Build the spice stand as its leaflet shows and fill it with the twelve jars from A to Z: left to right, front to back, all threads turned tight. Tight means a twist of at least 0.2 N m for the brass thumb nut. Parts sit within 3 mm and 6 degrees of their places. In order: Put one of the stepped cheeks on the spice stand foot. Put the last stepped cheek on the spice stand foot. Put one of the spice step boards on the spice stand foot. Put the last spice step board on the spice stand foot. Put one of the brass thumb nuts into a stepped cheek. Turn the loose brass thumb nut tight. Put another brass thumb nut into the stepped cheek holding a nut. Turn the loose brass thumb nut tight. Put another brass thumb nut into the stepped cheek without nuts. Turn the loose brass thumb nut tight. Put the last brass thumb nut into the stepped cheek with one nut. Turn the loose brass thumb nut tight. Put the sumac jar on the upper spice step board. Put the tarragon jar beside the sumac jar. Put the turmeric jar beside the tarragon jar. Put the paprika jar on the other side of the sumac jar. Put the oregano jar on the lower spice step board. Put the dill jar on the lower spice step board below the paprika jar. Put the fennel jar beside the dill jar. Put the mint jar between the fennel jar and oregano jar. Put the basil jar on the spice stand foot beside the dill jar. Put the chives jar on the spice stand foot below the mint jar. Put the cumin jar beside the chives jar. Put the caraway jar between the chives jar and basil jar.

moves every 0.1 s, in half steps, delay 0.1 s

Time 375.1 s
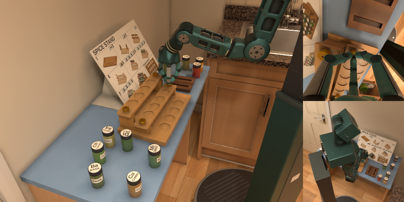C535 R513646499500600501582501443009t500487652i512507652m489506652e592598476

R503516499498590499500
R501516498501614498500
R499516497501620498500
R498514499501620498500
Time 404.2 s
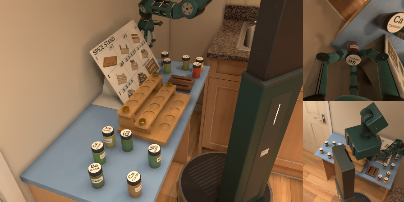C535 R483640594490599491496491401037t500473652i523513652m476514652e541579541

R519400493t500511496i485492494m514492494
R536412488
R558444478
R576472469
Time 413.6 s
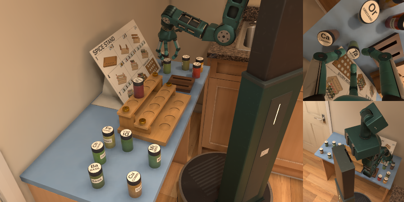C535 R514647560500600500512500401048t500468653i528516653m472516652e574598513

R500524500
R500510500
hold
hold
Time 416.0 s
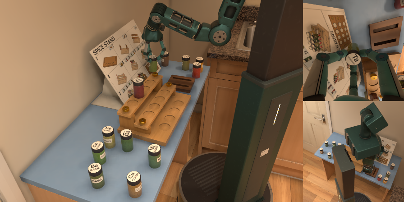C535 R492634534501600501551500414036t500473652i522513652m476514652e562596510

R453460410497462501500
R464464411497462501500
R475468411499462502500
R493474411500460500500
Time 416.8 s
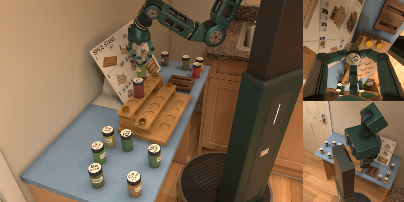C535 R484622497501600501589500454036t500473652i522513652m476514652e557594500

R516492428500468500500
R512496440500474500500
R508500453498480499500
R505506469498488499500
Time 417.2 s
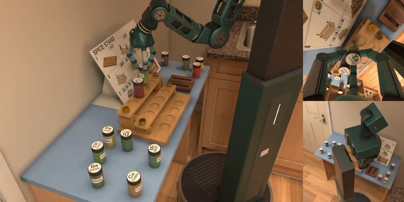C535 R487621483500600501596500473036t500473652i522513652m476514652e559594497

R503508484498492499500
R503506495
hold
hold
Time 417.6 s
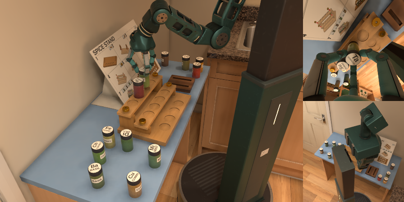C535 R487622480501600500598499478036t500473652i522513652m476514652e559595497

R500500500
hold
hold
Rm513492495
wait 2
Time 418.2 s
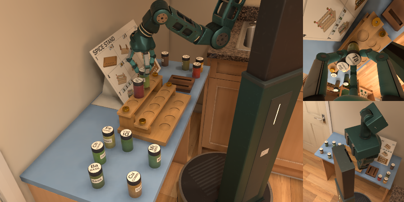C535 R487623480501600500598499478036t500473652i522513652m476514652e559595497

R500506500
R500512500
R500518500
R499518502
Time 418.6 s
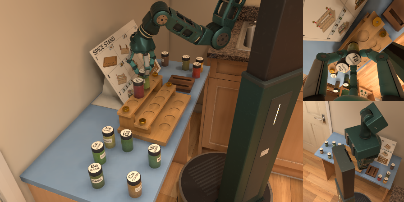C535 R487624480501600500598499478036t500473652i522513652m476514652e560595497

R501516503
R502512501
hold
R500502500
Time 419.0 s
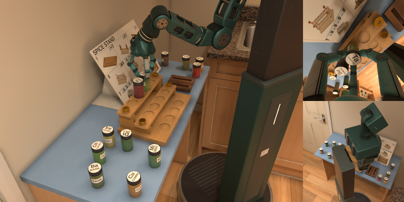C535 R487627480501600500598499478036t500474652i522513652m476514652e561595498

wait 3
Rt500505498i493496497m507496497
Rt500499500i499500500m501500500
Ri501500500m499500500
R500500500t500499500i501501500m499501500
R500492500t500498500i502501500m498501500
R500480500t500497500i502501500m498501500
R498462499t500496500i503502500m497502500
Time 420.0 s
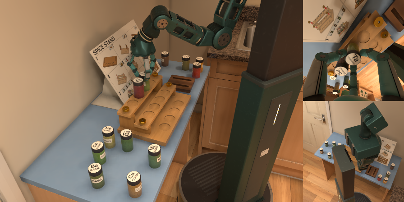C535 R487626480501600500598499478042t500471652i525514653m474515652e561595497

R500454500t500498500i504502500m498501500
R500460500t500499500
R500474500
R500488500
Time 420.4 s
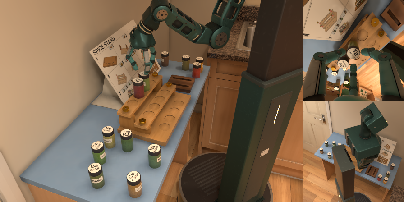C535 R487618480500600500598500478048t500468652i528516653m472516652e557594496

hold
Rt500499500
hold
hold
B497500500
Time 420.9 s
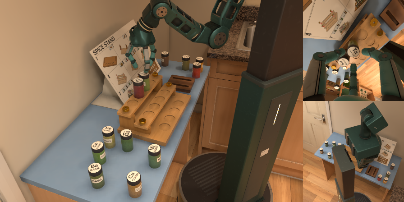C535 R487617480501600500598499478049t500467652i529517653m472516652e557594496

B488500500
B474500500
R503498495502500501500 B460500500
R507498490 B448500501
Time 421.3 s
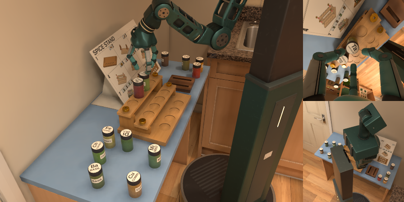C535 R490618475501600499598499478049t500467652i529517653m472516652e559594492

B440500501
B435500501
B434500500
B436500500
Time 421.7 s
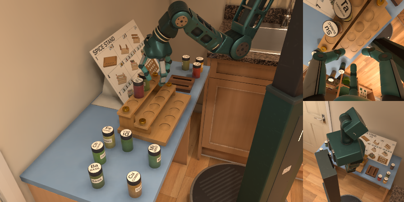C535 R505617449500600500598500478049t500467652i529517653m472516652e574594466

B442500500
B451500501
B462500501
B475500500
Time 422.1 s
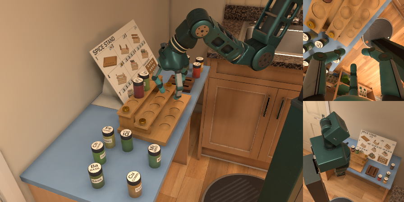C535 R516617430500600501598500478049t500467652i529517653m472516652e585594447

B489500500
hold
hold
hold
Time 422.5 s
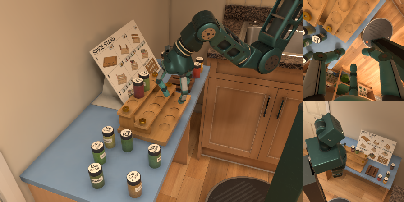C535 R516618429500600500598500478049t500467652i529517653m472516652e586594445

hold
R503498495
hold
hold
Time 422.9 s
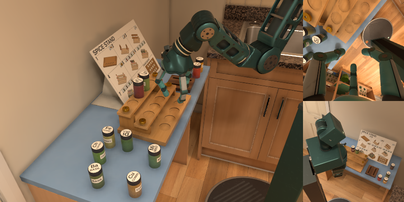C535 R516617428500600500598500478049t500467652i529517653m472516652e586594445

hold
R501502512500502500500
R507504523500506500500
R514506542500512500500
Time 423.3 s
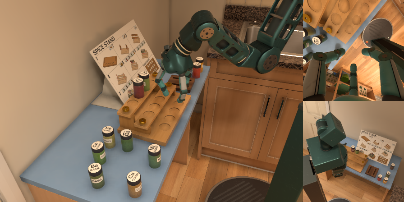C535 R516618430500600500597500477049t500467652i529517653m472516652e586594445

R520510562500516500500
R524514586500522500500
R528518601500526500500
R530518607500528500500
